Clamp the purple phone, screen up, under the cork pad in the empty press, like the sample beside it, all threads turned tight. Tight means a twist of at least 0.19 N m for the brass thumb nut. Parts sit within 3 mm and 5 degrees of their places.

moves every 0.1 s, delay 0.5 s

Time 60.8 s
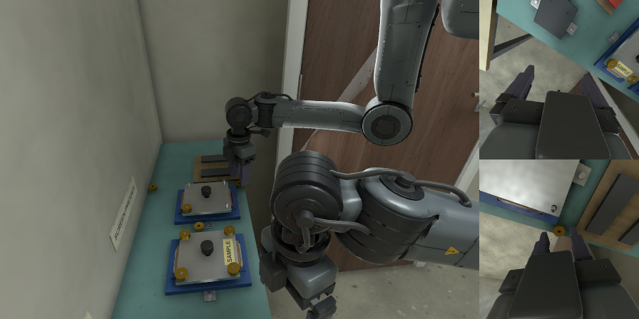C532 R502622417500600500440500580042e584558388 L520598305500600500453500588094e608555288

R500500500500500500466
hold
hold
hold
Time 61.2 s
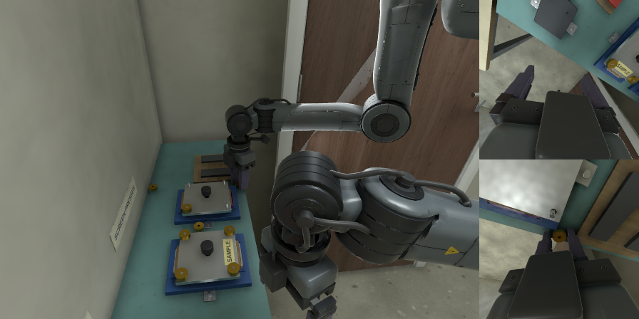C532 R502627417500600500441500580033e585558391 L520598305500600500453500588094e608555288

hold
hold
hold
hold
R500495500
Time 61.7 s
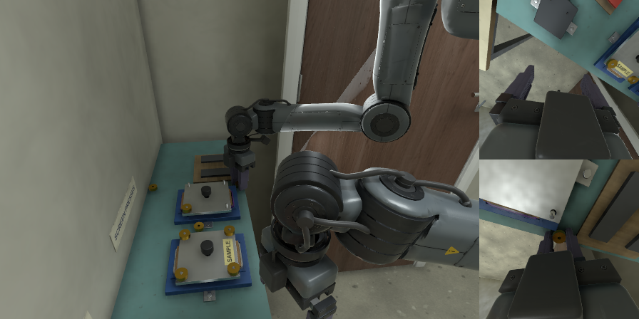C532 R502627417500600500441500580024e585558391 L520598305500600500453500588094e608555288

R500488500
R500478499
R499470499500501500500
R493473496500507500500
R489481492500512499500
R486489490500515499500
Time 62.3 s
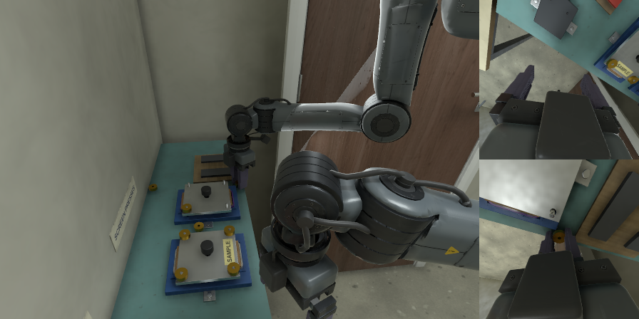C532 R502624417500600500441500580024e584558389 L520598305500600500453500588094e608555288

R485496490500516500500
R485499490500517500500
R486500490500516500500
R489503492500512501500
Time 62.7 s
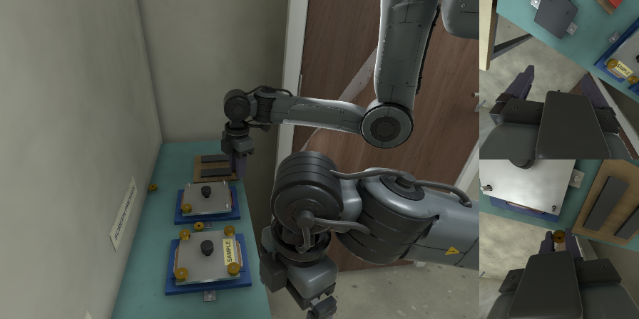C532 R499613415500600500449500586024e581558383 L520598305500600500453500588094e608555288

R494505495500507501500
R498503498500503500500
R499501500
hold
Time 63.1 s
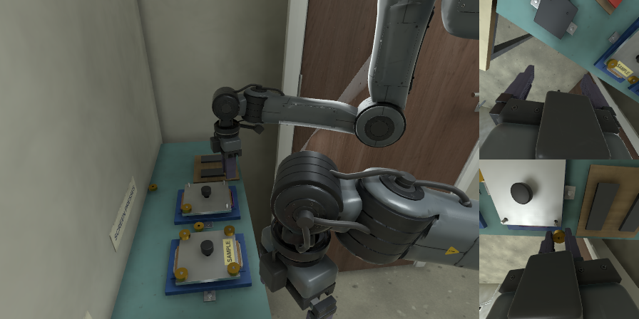C532 R493612411501600500472500596024e578558386 L520598305500600500453500588094e608555288

R500500500500500500500
hold
hold
R499502500
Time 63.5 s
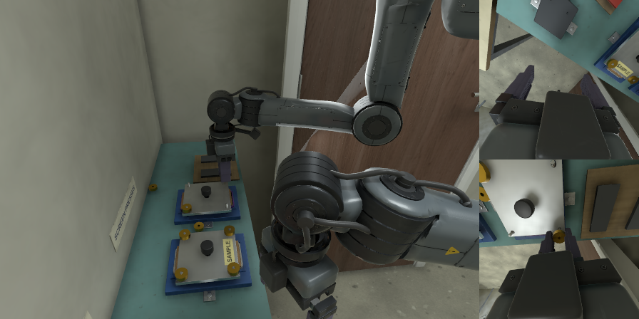C532 R491614409500600500478500598024e577558387 L520598305500600500453500588094e608555288

R499504500
R500505500
R500505500
hold
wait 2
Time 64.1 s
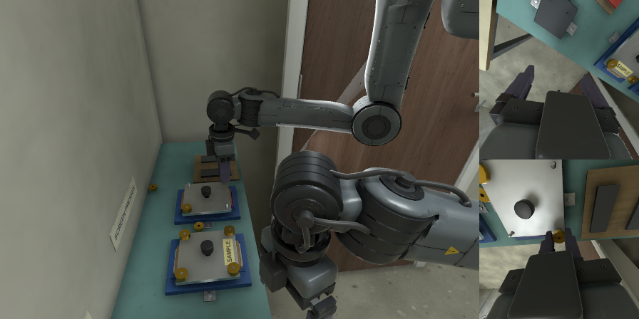C532 R491614409500600500478500598024e577558388 L520598305500600500453500588094e608555288

R500502500
R500504500
R500504500
R500503500500504501500
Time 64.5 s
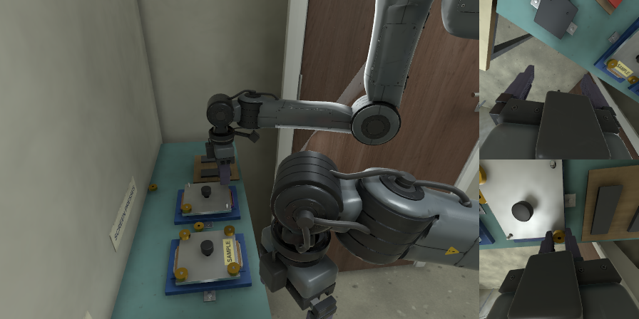C532 R491616409500600500478500598024e577558388 L520598305500600500453500588094e608555288

R500502500500523500500
R500501500500542500500
R500500500500550500500
R500500500500552500500
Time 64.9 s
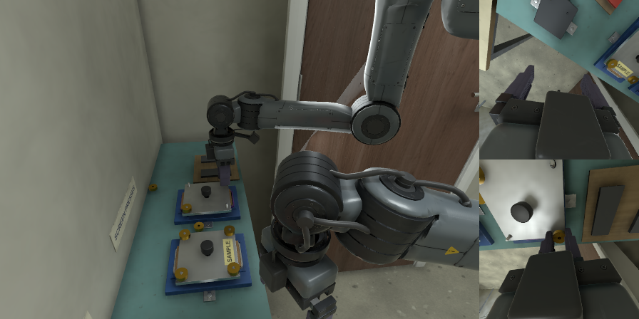C532 R491617409500600500478500598024e577558389 L520598305500600500453500588094e608555288

R500500500500552500500
R500500500500552500500
R500500500500552500500
R499500500500552500500
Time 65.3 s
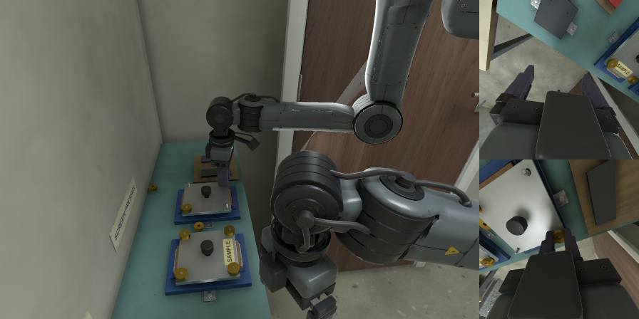C532 R491618409500600500531500595023e579558390 L520598305500600500453500588094e608555288

R499500500500551500500
R499500500500552500500
R499500500500552500500
R499500500500552500500
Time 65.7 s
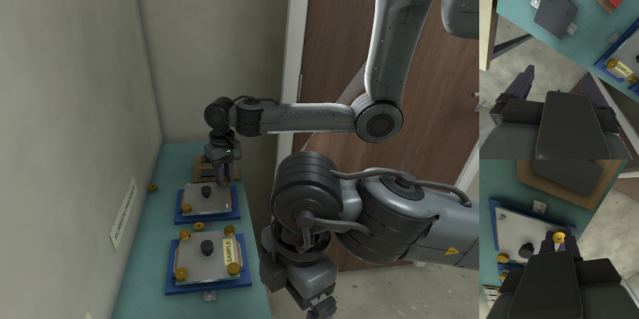C532 R491618409500600500590500543023e579558391 L520598305500600500453500588094e608555288

R499500500500552500500
R499500500500552500500
R499500500500551500500
R499500501500552500500
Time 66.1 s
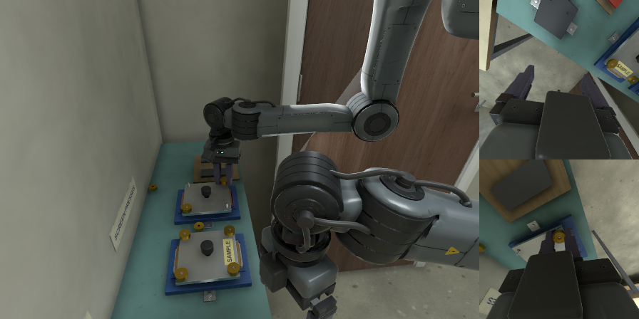C532 R491618409500600500594500465023e577558393 L520598305500600500453500588094e608555288

R499500501500552500500
R499500501500552500500e494500502
R500500501500552500500e498500500
R500500501500548500510
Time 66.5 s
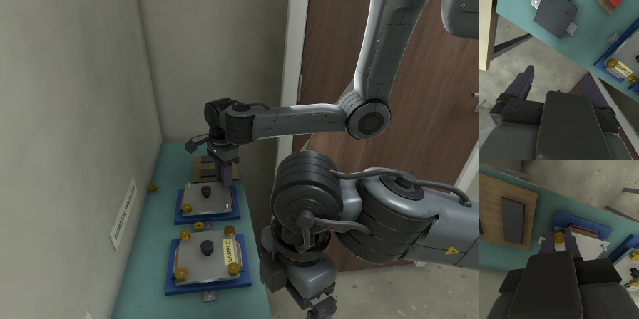C532 R491618409500600500540500408023e573558396 L520598305500600500453500588094e608555288

R500500500500530500500e497500501
hold
hold
hold
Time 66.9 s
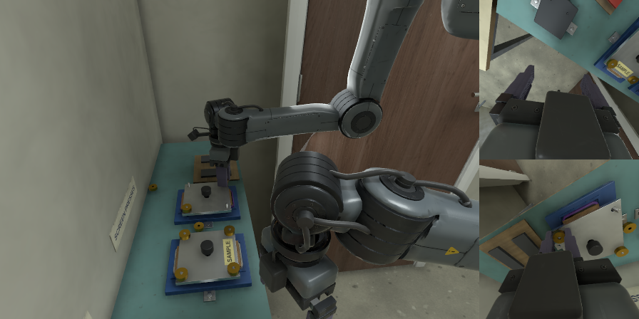C532 R491618409500600500462500408023e570558397 L520598305500600500453500588094e608555288

hold
hold
hold
R500500500500477500500
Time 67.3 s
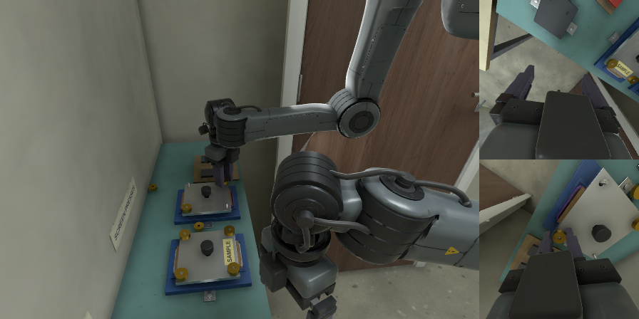C532 R491618409500600500439500421033e569558397 L520598305500600500453500588094e608555288

R500500500500454500500
R500500500500446500500
R500500500500446500500
R500500501500446501500
R500500500500446501500
R500500499500446500500
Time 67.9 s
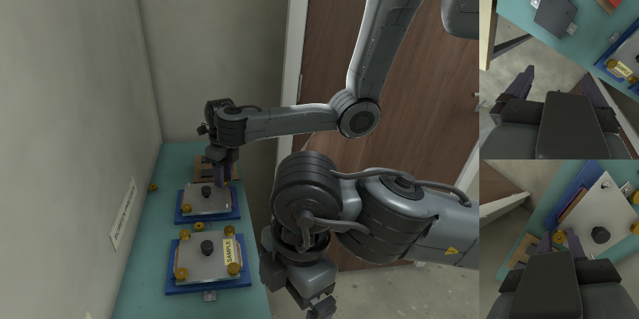C532 R490618409500600500460500408033e571558396 L520598305500600500453500588094e608555288

R500500500500446500500
R500500501500446500500
R500500500500446500500
R500500500500446500500
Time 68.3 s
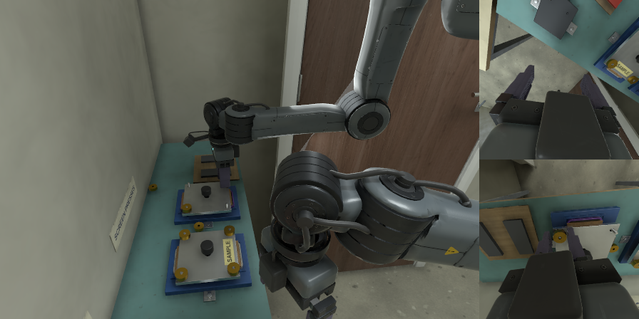C532 R490618410500600500541500409033e576558394 L520598305500600500453500588094e608555288

R500500500499446500500
R500500500499447500500
R500499499500446500500
R500500500500446500500
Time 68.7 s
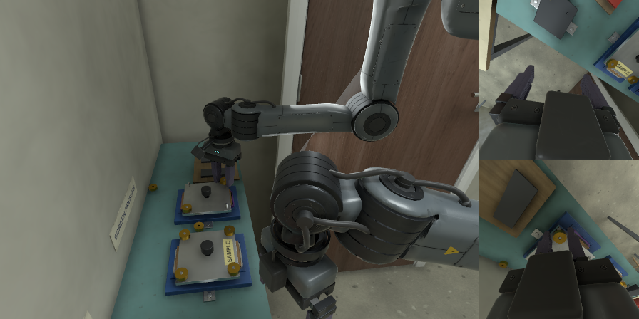C532 R490618409500600500595500470033e578558393 L520598305500600500453500588094e608555288

R500500500500446500500
R500500500500446500500
R500500500500446500500
R500500500500446500500
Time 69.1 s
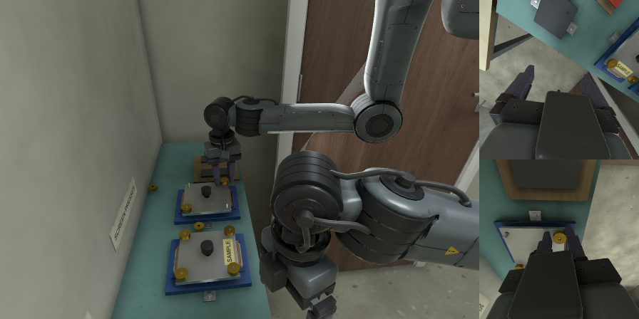C532 R490618409500600500587500550033e579558390 L520598305500600500453500588094e608555288

R500500500500446500500
R500500500500446500500e488500497
R500500500500446500500
R499499500500447500500
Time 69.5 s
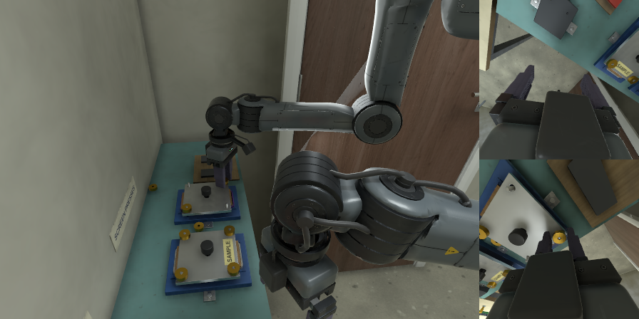C532 R491618409500600500520500598033e578558389 L520598305500600500453500588094e608555288

R500500500500447499500
R500500500500446499500
R500500499500450500500
R500500500500469500500
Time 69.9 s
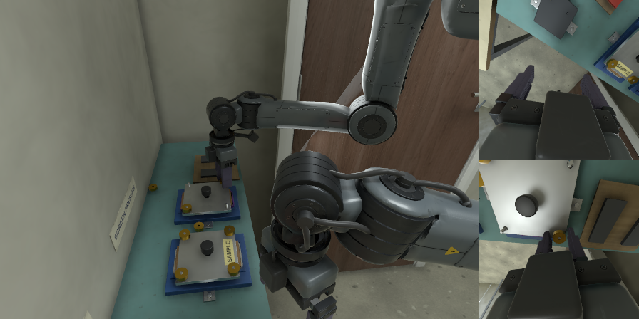C532 R491618409500600500441500581033e574558388 L520598305500600500453500588094e608555288

hold
R500500500
R500500500500500500467
hold
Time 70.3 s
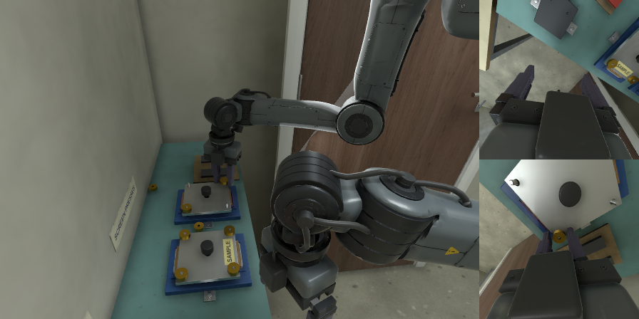C532 R490618409500600500401500512033e569558388 L520598305500600500453500588094e608555288

hold
hold
hold
hold
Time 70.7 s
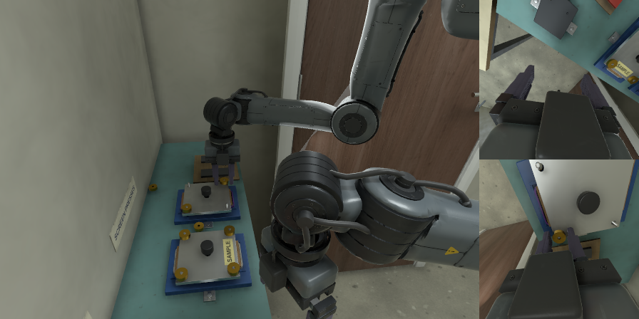C532 R491618409500600500400500493033e568558388 L520598305500600500453500588094e608555288

R500500500500504500500
R500500500500524500500
R500500500500544500500
R500500500500553500500
R500500500500554500500
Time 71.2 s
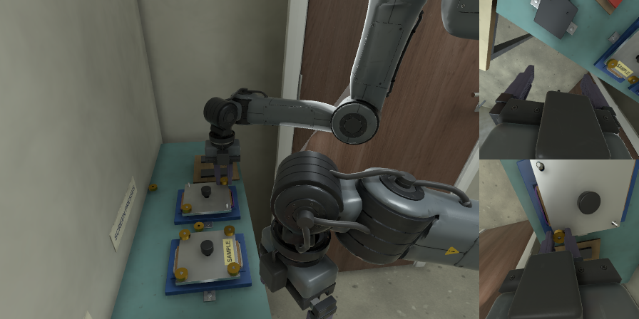C532 R491618409500600500400500493023e568558388 L520598305500600500453500588094e608555288

R499500500500554500500
R499500500500554500500
R499500500500554500500
R499500500500554500500
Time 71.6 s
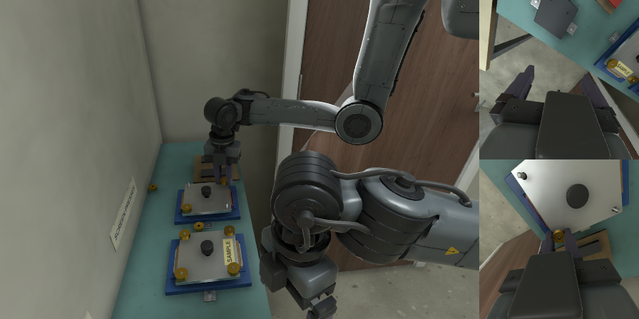C532 R491618409500600500408500538023e572558388 L520598305500600500453500588094e608555288

R499500500500554500500
R499500500500554500500
R499500500500554500500
R499500500501554500500
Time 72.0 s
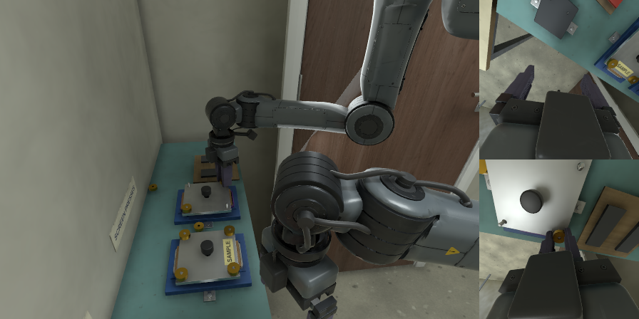C532 R491618409501600500467500594023e576558388 L520598305500600500453500588094e608555288

R499500501501554500500
R499500501500554500500
R499500501500554500500
R499500501500554500500
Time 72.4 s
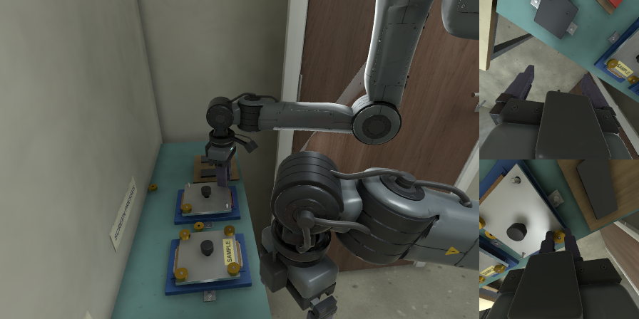C532 R491618409500600500547500588023e579558389 L520598305500600500453500588094e608555288

R500500501500554500500
R500500501500554500500
R500500501500554500500
R500500501500554500500
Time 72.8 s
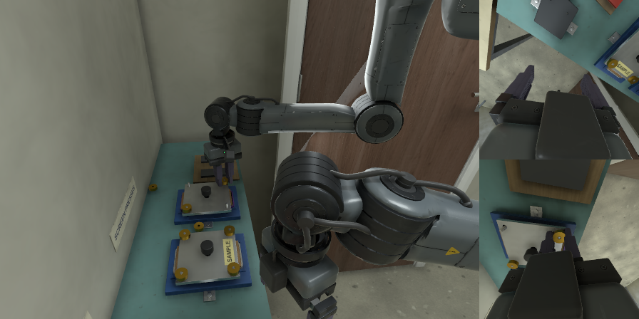C532 R491618409500600500597500524023e579558391 L520598305500600500453500588094e608555288

R500500501500554500500
R500500501500554500500
R500500500500554499500
R500500500500554499500e491499505
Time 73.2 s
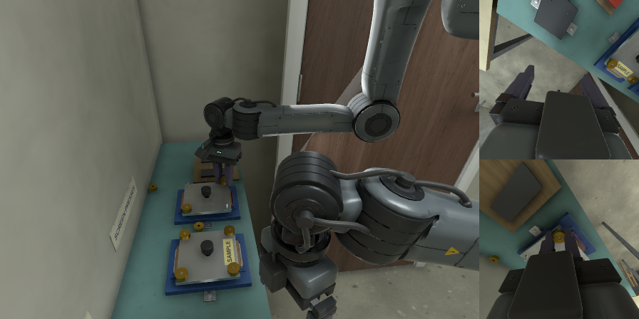C532 R491618409500600500583500444023e577558393 L520598305500600500453500588094e608555288

R500500500500554500500
R500500500500550500510
R500500500500531500500
hold
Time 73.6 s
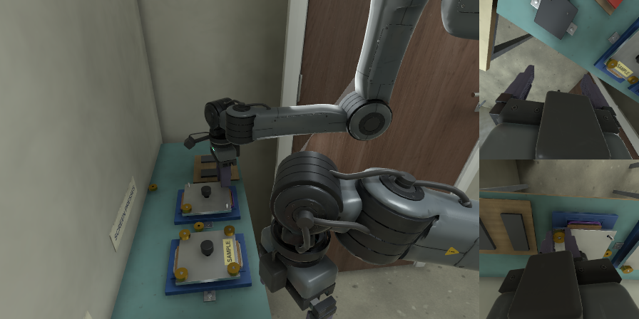C532 R491618409500600500514500401023e572558396 L520598305500600500453500588094e608555288

R500500500500501500500
hold
hold
hold
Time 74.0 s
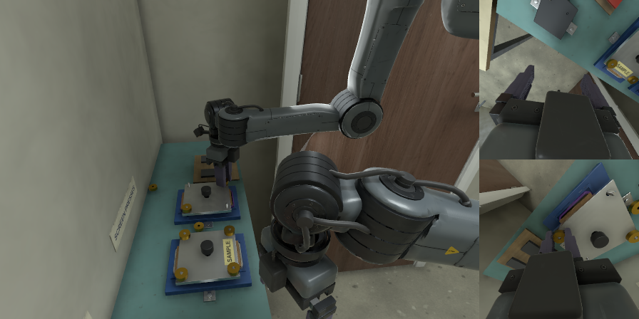C532 R491618409500600500442500419023e569558397 L520598305500600500453500588094e608555288

hold
R500500500500477500500
R500500500500454500500
R501500500500446500500
R501500500500445500500
R500500500500446500500
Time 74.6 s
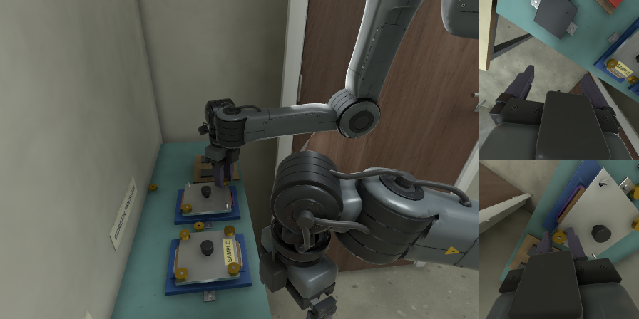C532 R491618409500600500439500421033e569558397 L520598305500600500453500588094e608555288

R500500500500447500500
R500499500499446500500
R500500500499446500500
R500500500500446501500
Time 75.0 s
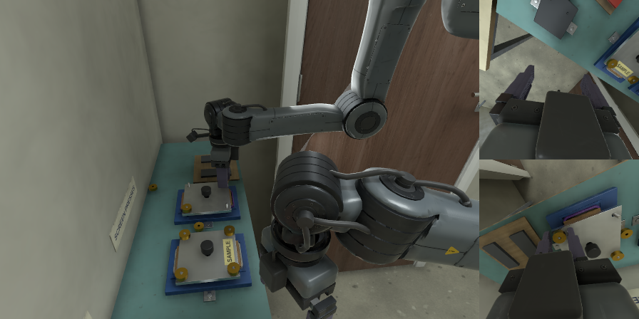C532 R491618409500600500512500401033e573558395 L520598305500600500453500588094e608555288

R500500500500446501500
R500500500500446500500
R500500500500446500500
R500500500500446500500
